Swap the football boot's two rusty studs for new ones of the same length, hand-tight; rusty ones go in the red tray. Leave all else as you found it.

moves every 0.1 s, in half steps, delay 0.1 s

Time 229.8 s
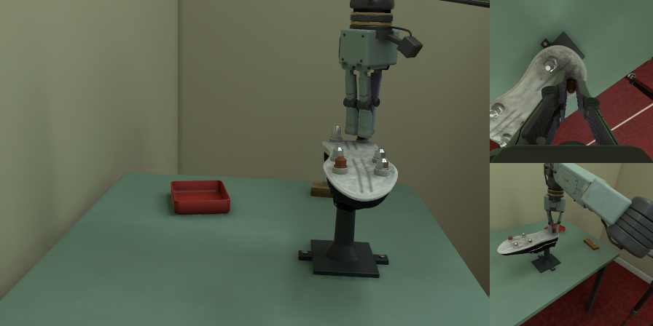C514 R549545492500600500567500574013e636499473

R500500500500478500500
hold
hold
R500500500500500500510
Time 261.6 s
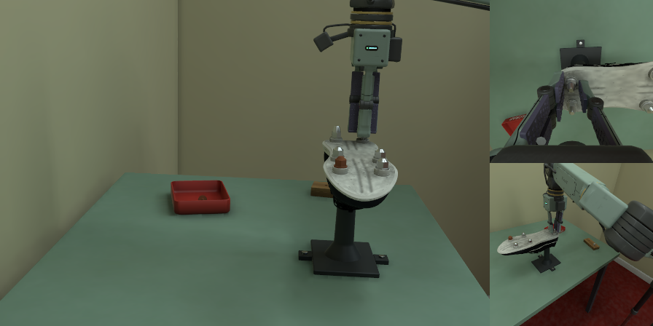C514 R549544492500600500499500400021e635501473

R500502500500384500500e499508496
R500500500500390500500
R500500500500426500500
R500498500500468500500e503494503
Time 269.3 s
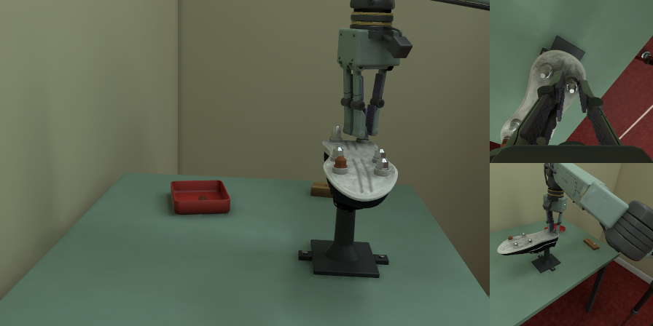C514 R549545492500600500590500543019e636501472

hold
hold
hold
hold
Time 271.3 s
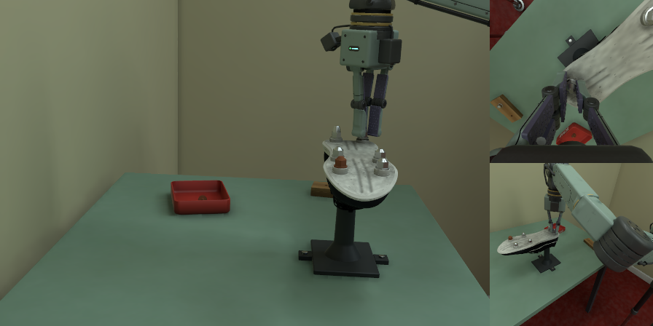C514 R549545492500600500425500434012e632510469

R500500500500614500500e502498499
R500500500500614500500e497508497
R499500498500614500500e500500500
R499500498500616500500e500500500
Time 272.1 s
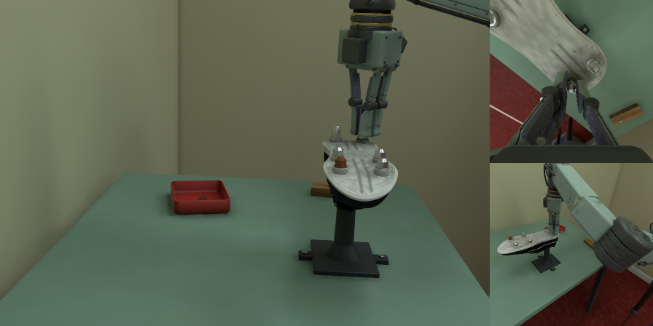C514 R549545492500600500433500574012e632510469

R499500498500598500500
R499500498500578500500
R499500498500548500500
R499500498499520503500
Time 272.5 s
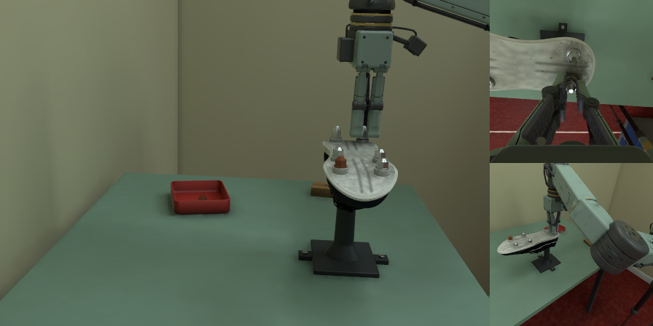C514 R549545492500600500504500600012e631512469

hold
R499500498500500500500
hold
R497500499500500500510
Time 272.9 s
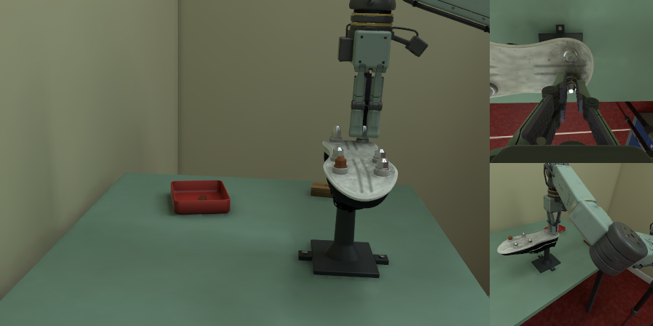C514 R549545492500600500509500600012e631513468

R499500498500498500508
hold
R500500500
hold
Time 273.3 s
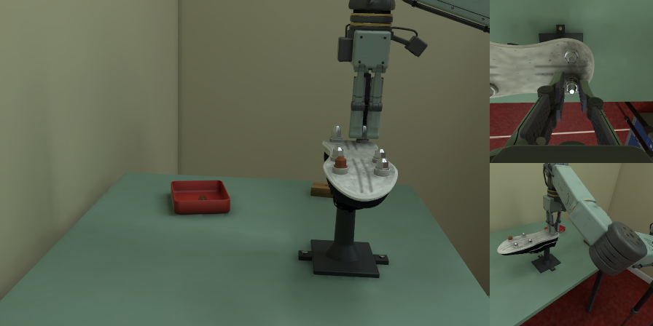C514 R549545492500600500508500600021e631513468

R500498500500472500500
R500500500500426500500
R500500500500396500500
R500500500500386500500e518458513
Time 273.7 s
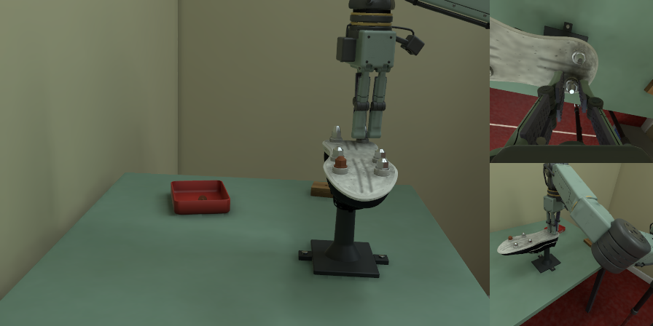C514 R549545492500600500474500596021e632511469

R500500500500386500500
R500500500500386500500
R500500500500386500500e510476509
R500498500500384500500e506488504
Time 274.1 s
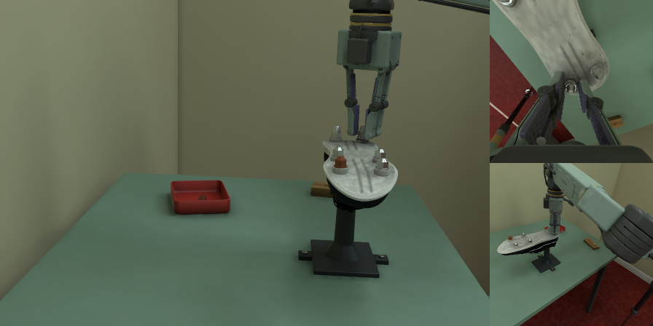C514 R549545492500600500411500545021e635503472

R500498500501388502500e503498501
R500500500500388500500e503498501
R500500500500384500500e500500500
R500500500500386500500e503496501
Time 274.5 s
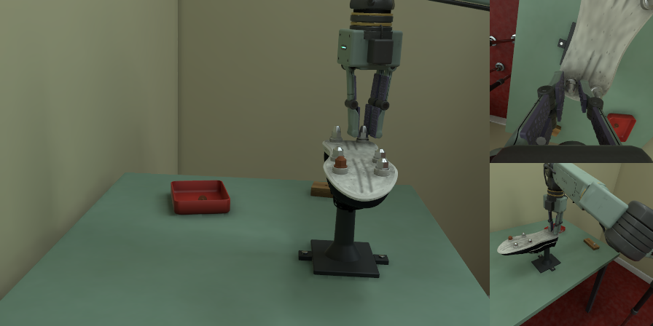C514 R549545492500600500407500464021e636501472

R500500500500384500500e499506498
R500500500500386500500e500500500
R500500500500386500500e499504498
R500500500500388500500e501494502
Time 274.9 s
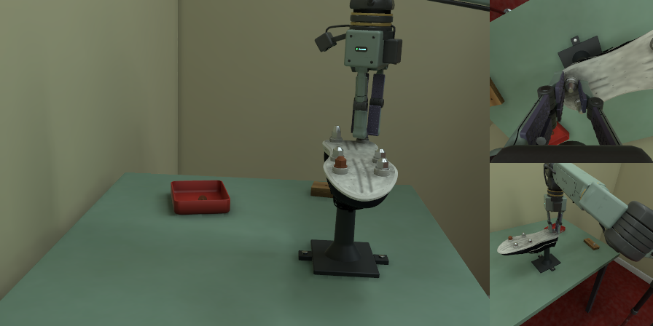C514 R549545492500600500465500406021e636501472

R500500500500386500500e500500500
R500500500500384500500e500498500
R500500500500386500500e499506498
R500500500500386500500e501498502
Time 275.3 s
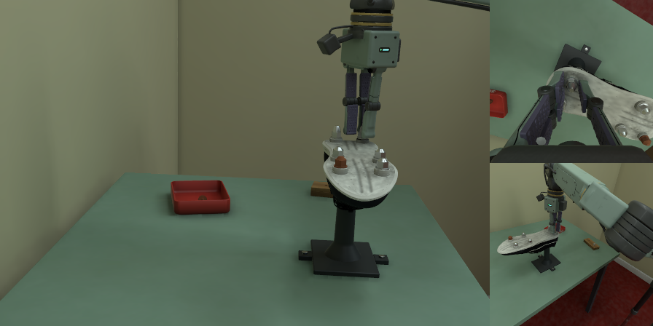C514 R549545492500600500545500410021e636501472

R500500500500384500500e500502500
R500500500500384500500e501494502
R500500500500384500500e500500500
R500500500500386500500e499504498
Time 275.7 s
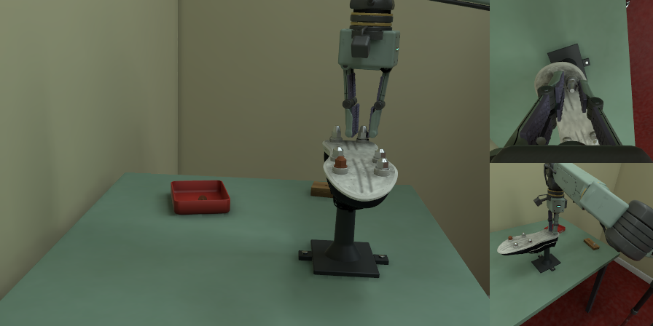C514 R549545492500600500597500475021e636501472

R500500500500402500500e497508497
R500500500500422500500
R500500500500452500500
R500500500500480500500
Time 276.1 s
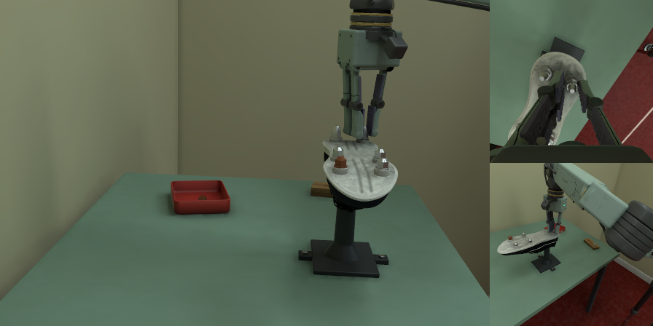C514 R549545492500600500592500538021e636501472

R500500500
R500500500500500500480
hold
hold
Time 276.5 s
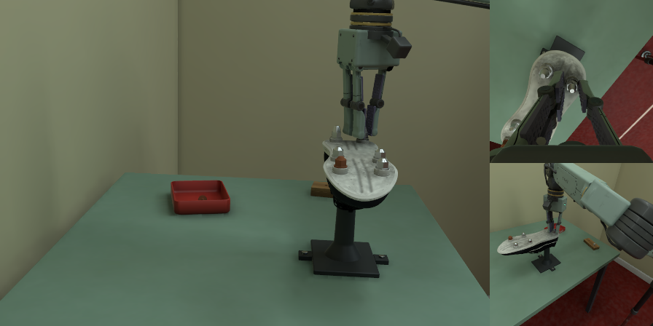C514 R549545492500600500590500543019e636500473

hold
hold
hold
hold
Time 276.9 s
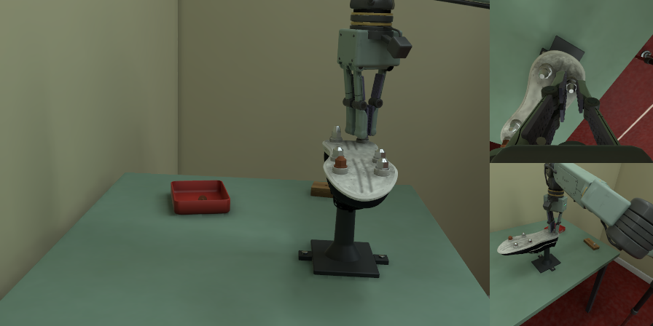C514 R549545492500600500591500542013e636500473

R499500498500528500500
R499500498500574500500
R499500498500604500500
R497500499500614500500e485546482
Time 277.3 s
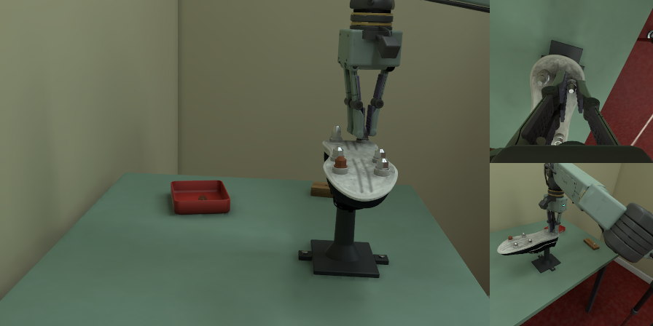C514 R549545492500600500600500510013e635502472

R497500499500616500500
R497500499500618500500e493518494
R497500499501614502500e499506498
R497500499501616502500e502502499
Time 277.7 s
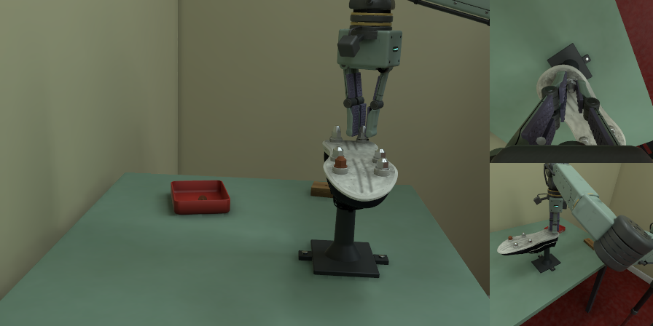C514 R549545492500600500574500433013e633509469

R497500499500616500500e500500500
R497500499500618500500e500498500
R497500499500618500500e500500500
R497500499500616500500e497506499
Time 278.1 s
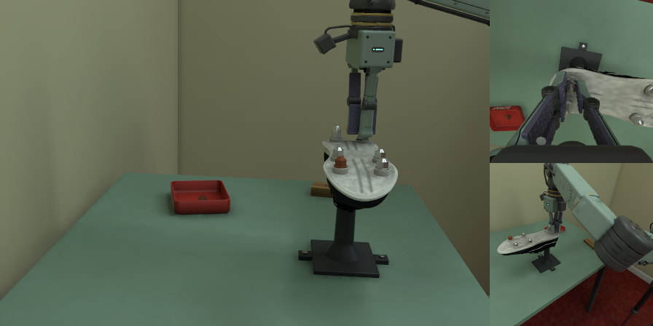C514 R549545492500600500500500400013e633510469

R497500499500616500500e500500500
R497500499500614500500e500500500
R497500499501618502500e503494501
R497500499500618500500
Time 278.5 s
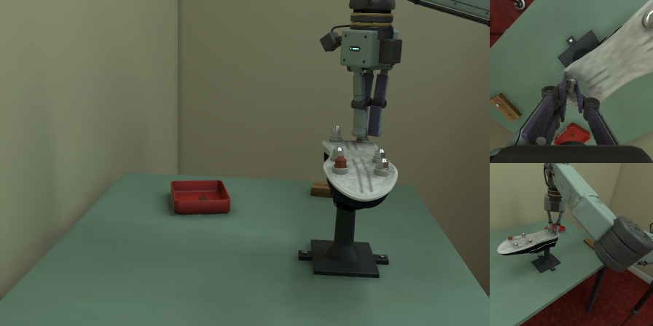C514 R549545492500600500425500434013e632510469

R498500501500614500500e500500500
R498500501500618500500e500502500
R498500501500616500500e503492503
R498500501500614500500e500500500
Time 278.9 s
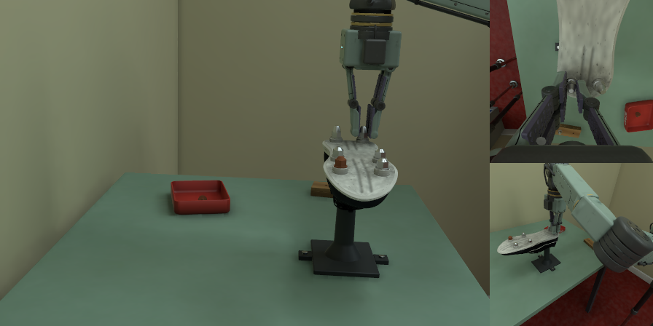C514 R549545492500600500401500511013e633510469

R498500501500616500500e500500500
R500500500500614500500e500500500
R500500500500612500500e497506499
R499500498500614500500e500500500
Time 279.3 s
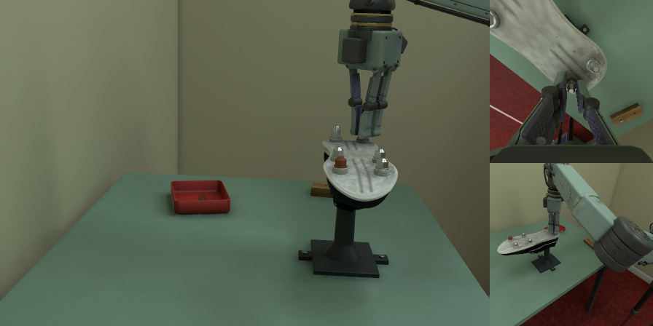C514 R549545492500600500434500575013e633510469

R499500498500600500500
R500500500500578500500
R498500501500548500500
hold
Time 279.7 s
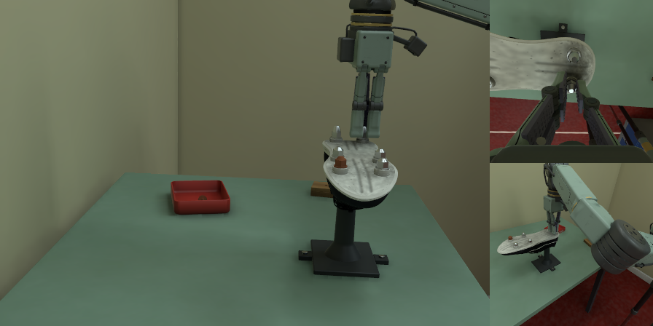C514 R549545492500600500504500600013e632512469

hold
R499500498
R499500498500502500500
R499500498500502500510
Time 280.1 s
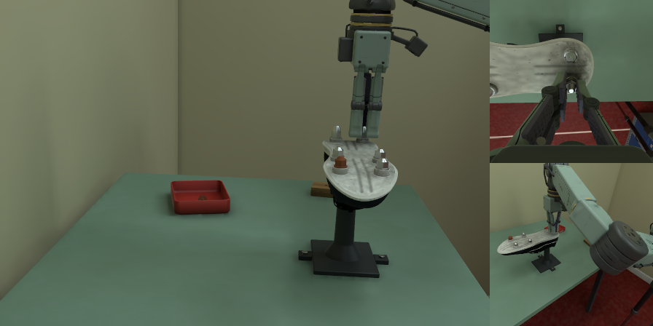C514 R549545492500600500509500600013e631513468

R499500498500502500508
hold
hold
R501500502500492500500e505490502
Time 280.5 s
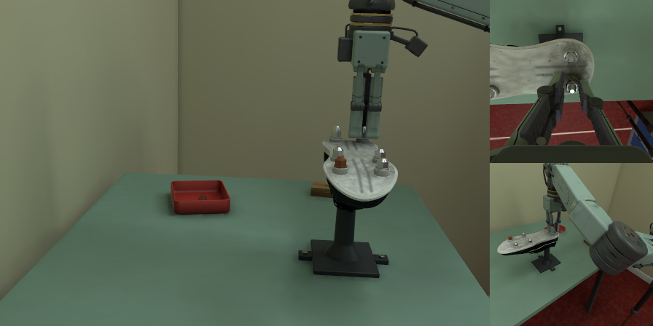C514 R549545491500600500511500599021e631513468

R501500502500452500500
R503500501500410500500
R503500501500388500500
R501500502500386500500
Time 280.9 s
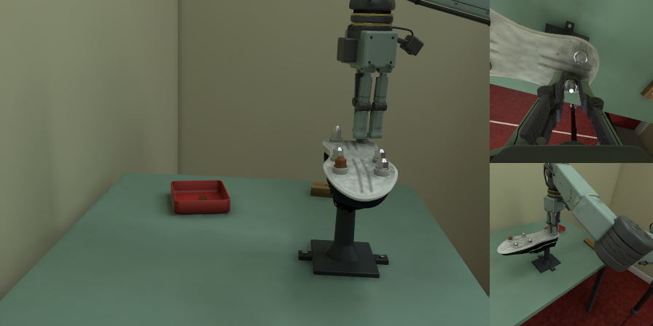C514 R549545492500600500468500595021e633509469

R499500503500386500500e515456516
R498500501500386500500e512462515
R500498500500386500500e505486507
R500500500500388500500e499506498
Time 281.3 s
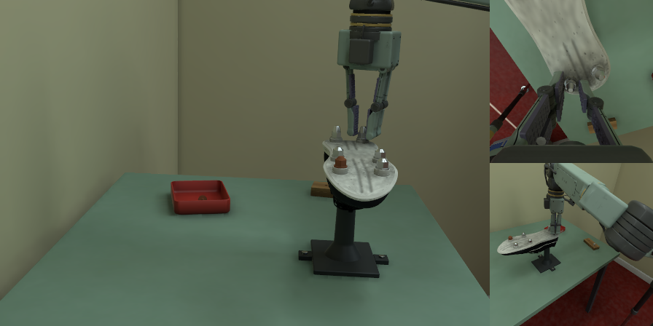C514 R549545492500600500412500548021e635501472

R497500499500384500500e499504498
R497500499498386501500e498498501
R498500501498386501500e501496502
R498500501500384500500e500500500
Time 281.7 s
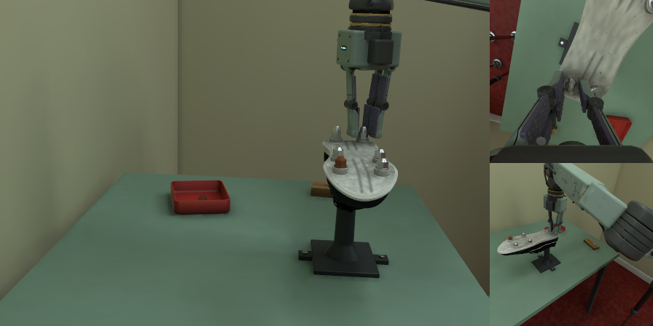C514 R549545492500600500409500459021e635501472

R499500498501384502500e500498500
R499500498500386500500e499508496
R499500498500386500500e498500501
R499500498500386500500e500502500
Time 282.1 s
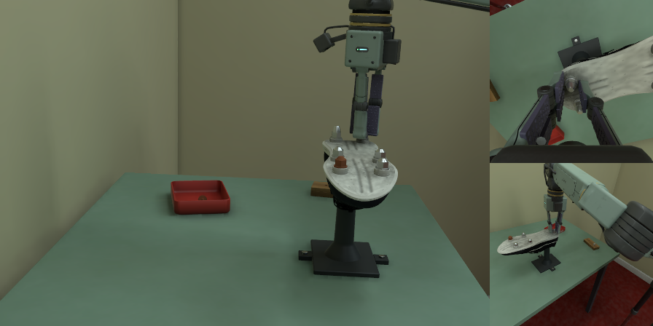C514 R549545492500600500470500405021e635502472

R501500497500384500500e503494503
R502500499500386500500e502502499
R500500500500384500500e503494501
R500500500500384500500e501502497
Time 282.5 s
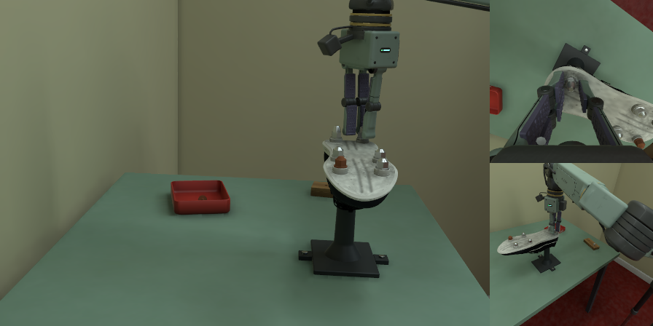C514 R549545491500600500551500414021e635501472

R501500497500386500500e502502499
R501500497500386500500e501506497
R502500499500384500500e503498501
R503500501500390500500e502502499
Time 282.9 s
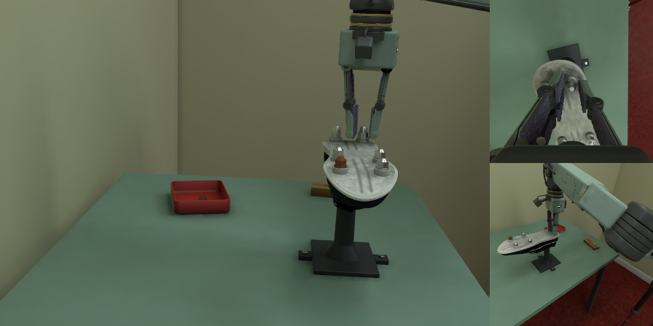C514 R549545491500600500598500481021e635502472

R502500499500410500500
R500500500500434500500
R500500500500466500500
R500500500500488500500
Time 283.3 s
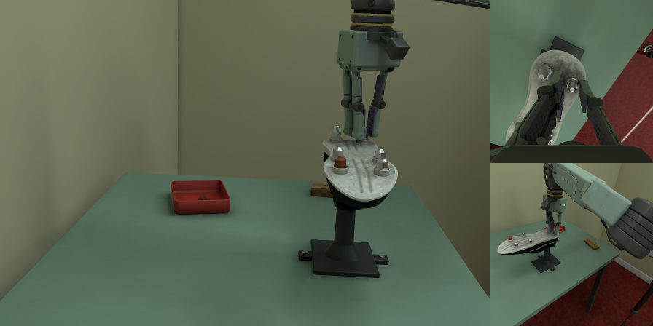C514 R549545491500600500592500539021e636500473

hold
hold
R501500502500500500479
hold
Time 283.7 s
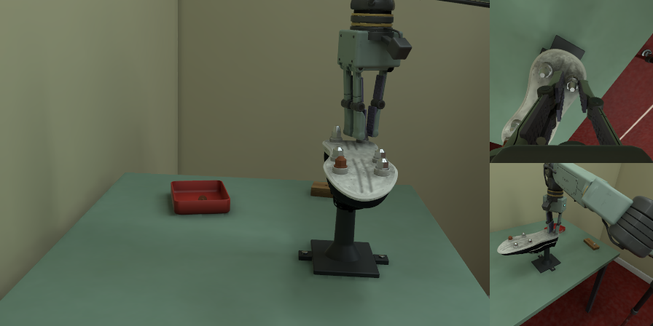C514 R549545491500600500591500541021e636499473

R500500500
hold
hold
hold
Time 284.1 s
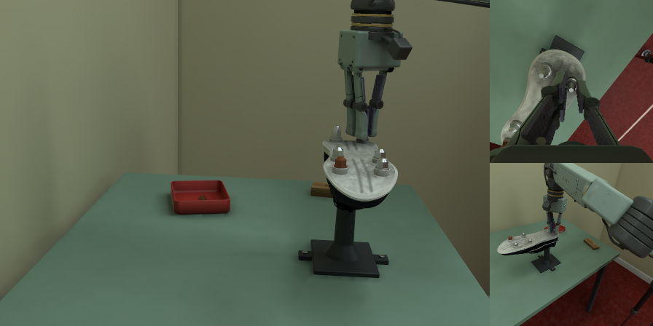C514 R549545491500600500591500541014e637499473

R499498498500508500500
R497498499500546500500
R497500499500590500500e487538483
R497500499501610502500
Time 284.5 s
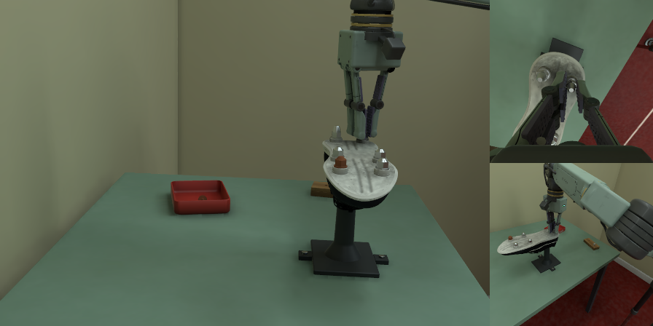C514 R549545491500600500598500519013e636500473

R497500499501612502500
R497500499500614500500
R496498500500616500500e489520493
R497500499500616500500e495508498
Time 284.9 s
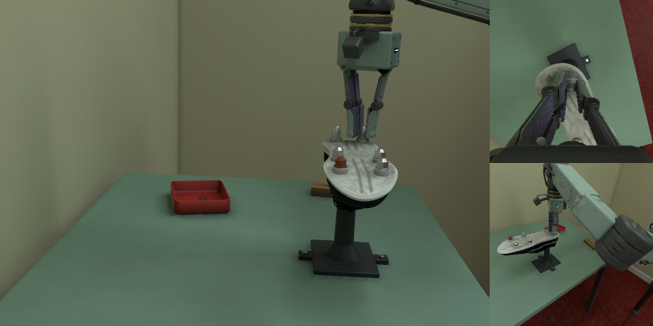C514 R549545491500600500581500441013e633509470

R498500501499616503500e497508497
R498500501501614502500e500500500
R498500501500616500500e498500501
R498500501500616500500e501494502
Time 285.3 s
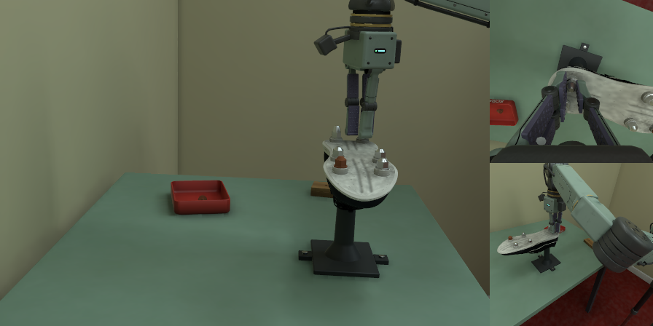C514 R549545492500600500510500401013e632510469

R498500501500616500500
R498500501500616500500e501496502
R498500501500616500500
R500500500500612500500e505492502
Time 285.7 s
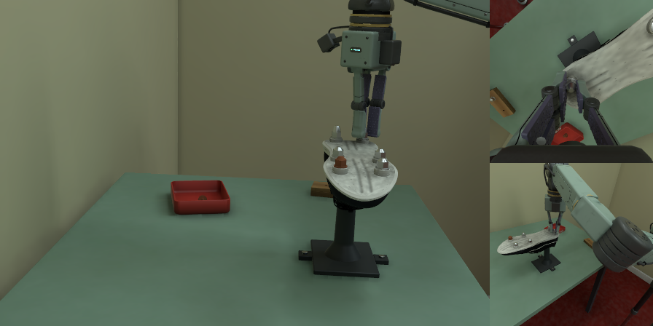C514 R549545492500600500432500427013e632510469

R500500500500614500500
R500500500500616500500e503496501
R500498500500614500500e503496501
R500498500500614500500e503490503
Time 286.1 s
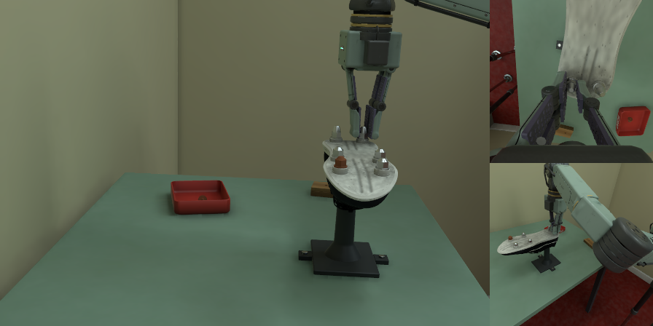C514 R549545492500600500400500500013e632511469

R500500500500612500500e502500499
R500498500500598500500
R499498498500580500500e500500500
R499498498500570500500e506486504
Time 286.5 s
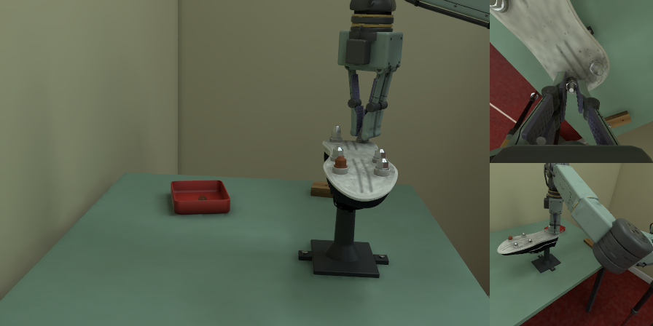C514 R549545492500600500428500569013e632511469

R499498498498558501500
R500498500498546501500
R500498500500534500500
R500498500500524500500
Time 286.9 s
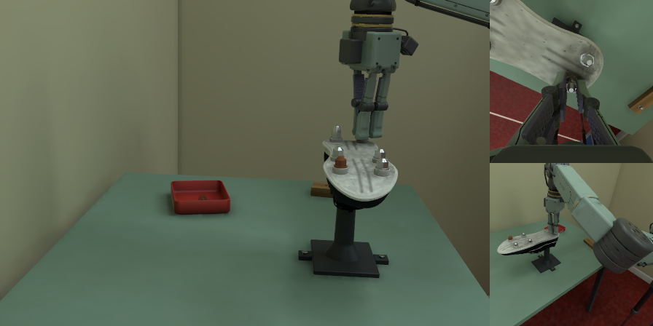C514 R549545492500600500459500591013e633511469

R499498498500516500500
R500498500500512500500
hold
R500498500498506501500
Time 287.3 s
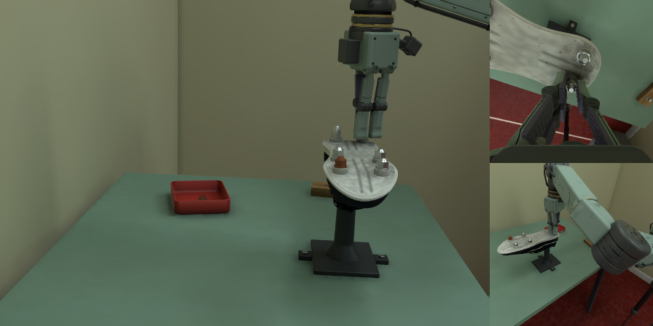C514 R549545492500600500469500595013e632512469

R500500500500500500500
hold
hold
hold
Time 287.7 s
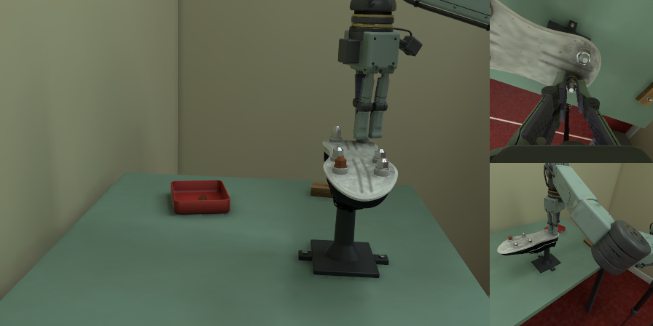C514 R549545492500600500469500595013e632512469

hold
R500500500500500500510
hold
hold
hold
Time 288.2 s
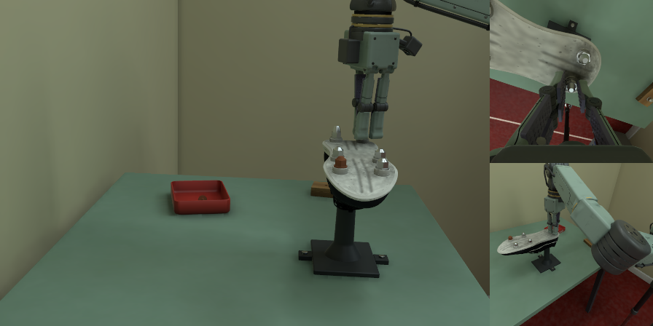C514 R549545492500600500469500595021e632512469

R500496500
R500476500
R499452496
R489438472500496500500
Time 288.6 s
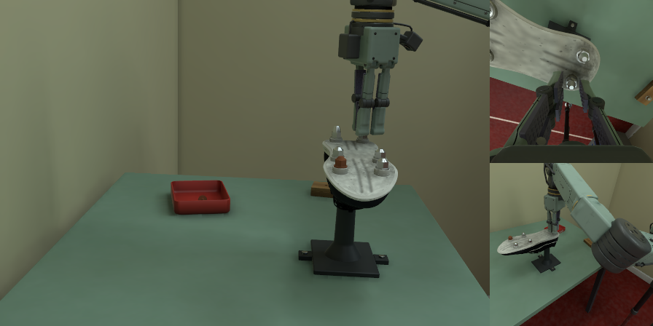C514 R549543492500600500469500595023e632511469

R479438444500494500500
R473448423500492500500
R469460411498492501500
R467480406498492501500
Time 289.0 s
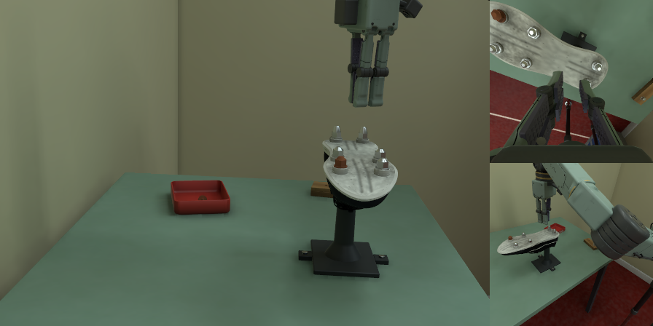C514 R545530479500600501465499594023e628506472

R464498405498492501500
R464518405498492501500
R465530406498492501500
R470540420498492501500
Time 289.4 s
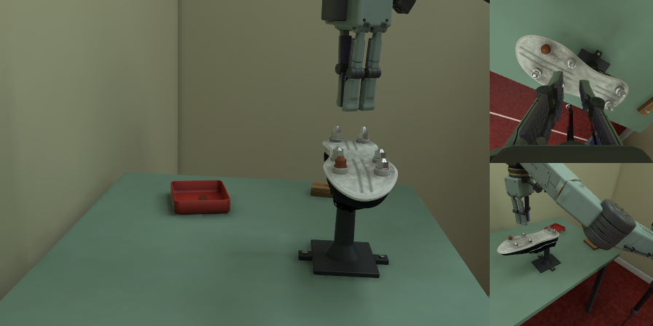C514 R537530459500600501460499591023e619505475

R476542436
R484544457496496501500
R492546478
R498546490
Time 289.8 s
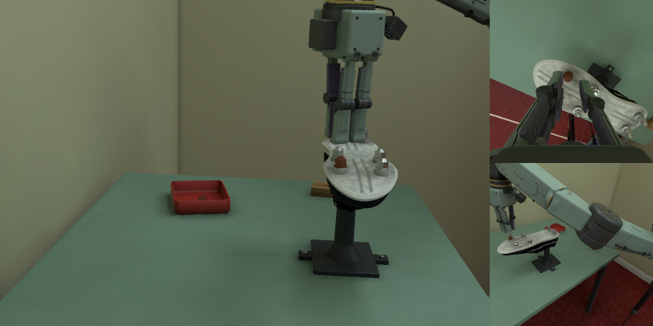C514 R533539448500600501456499590023e612509476

R499540496
R500526500
R500510500
hold
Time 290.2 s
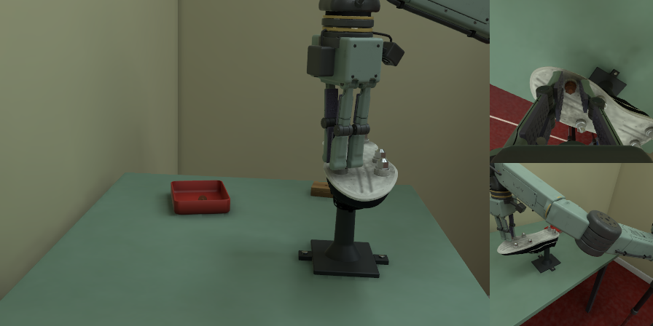C514 R533546447500600500456500590023e614513473

R500500500
hold
R500500500
R502498499502500499477
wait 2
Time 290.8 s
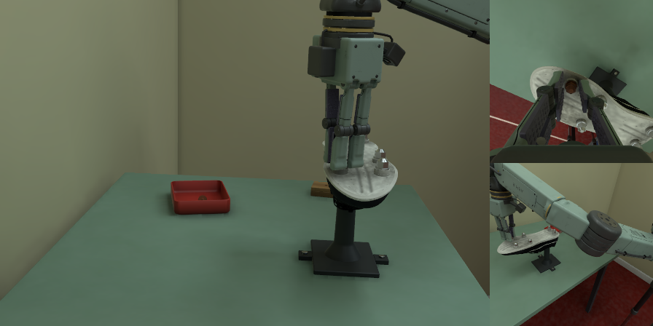C514 R533545447500600500456500590022e614513473

R500500500
hold
hold
R500500500500498500500
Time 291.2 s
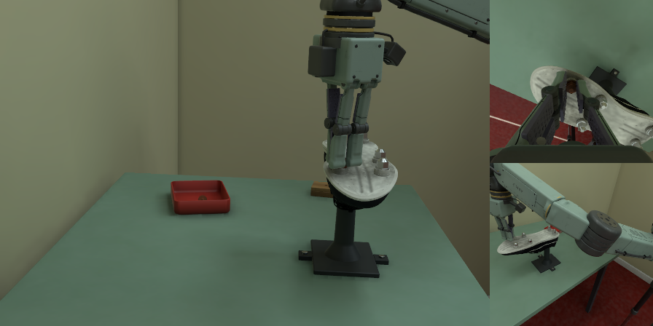C514 R533545447500600501456499590013e614513473

R500500500500488500500
R500500500500474500500
R500500500499456498500
R502500499499438498500
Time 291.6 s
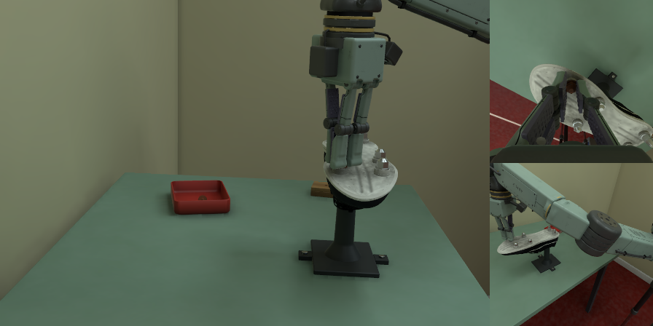C514 R533545447500600501448499586013e614513473

R502500499498416501500
R502500499498398501500
R502500499500390500500
R502500499500386500500
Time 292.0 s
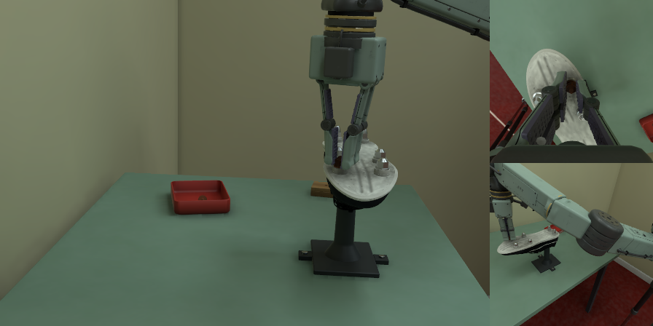C514 R533545446500600500406500534013e615512473

R503500501500384500500
R501500502500384500500
R501500502502384499500
R501500502500386500500
